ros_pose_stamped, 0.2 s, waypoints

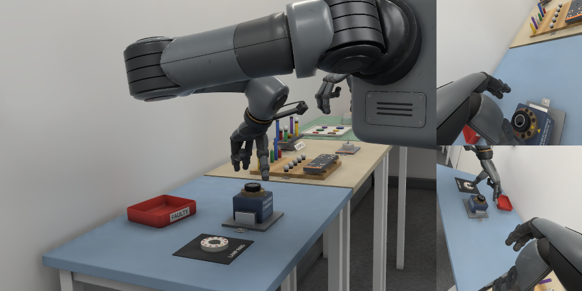R 431 -372 238, 0 2 -100, 60 80 2, 62, tips 17 8 124, 27 86 125, 6 86 125, -13 40 67. L 467 -26 127, 1 0 -100, -93 37 -1, 96, tips 17 12 122, 29 -105 124, 6 -106 125, -13 -40 67. Base. Camera -288 897 420, 67 -72 -19, -73 -68 -4
right_pose: {position: {x: 0.4311, y: -0.3715, z: 0.2380}, orientation: {x: -0.318, y: -0.948, z: -0.011, w: 0.002}}
right_gripper: {position: 0.0617}
right_thumb: {thumb_x: 0.0170, thumb_y: 0.0077, thumb_z: 0.1238}
right_index: {index_x: 0.0271, index_y: 0.0858, index_z: 0.1247}
right_middle: {middle_x: 0.0056, middle_y: 0.0860, middle_z: 0.1246}
right_ring: {ring_x: -0.0131, ring_y: 0.0402, ring_z: 0.0671}
left_pose: {position: {x: 0.4669, y: -0.0259, z: 0.1271}, orientation: {x: -0.562, y: 0.827, z: -0.005, w: 0.005}}
left_gripper: {position: 0.0960}
left_thumb: {thumb_x: 0.0169, thumb_y: 0.0118, thumb_z: 0.1222}
left_index: {index_x: 0.0290, index_y: -0.1050, index_z: 0.1238}
left_middle: {middle_x: 0.0056, middle_y: -0.1055, middle_z: 0.1246}
left_ring: {ring_x: -0.0131, ring_y: -0.0400, ring_z: 0.0670}
base: {forward: 0.0000, left: 0.0000, turn_left: 0.000}

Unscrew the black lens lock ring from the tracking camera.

right_gripper: {position: 0.0621}
right_thumb: {thumb_x: 0.0170, thumb_y: 0.0074, thumb_z: 0.1237}
right_index: {index_x: 0.0270, index_y: 0.0860, index_z: 0.1247}
right_middle: {middle_x: 0.0056, middle_y: 0.0864, middle_z: 0.1246}
right_ring: {ring_x: -0.0130, ring_y: 0.0401, ring_z: 0.0664}
left_pose: {position: {x: 0.4656, y: -0.0255, z: 0.1156}, orientation: {x: -0.562, y: 0.827, z: -0.007, w: 0.001}}
left_gripper: {position: 0.0793}
left_thumb: {thumb_x: 0.0169, thumb_y: 0.0005, thumb_z: 0.1238}
left_index: {index_x: 0.0279, index_y: -0.0934, index_z: 0.1245}
left_middle: {middle_x: 0.0056, middle_y: -0.0932, middle_z: 0.1246}
left_ring: {ring_x: -0.0129, ring_y: -0.0397, ring_z: 0.0671}
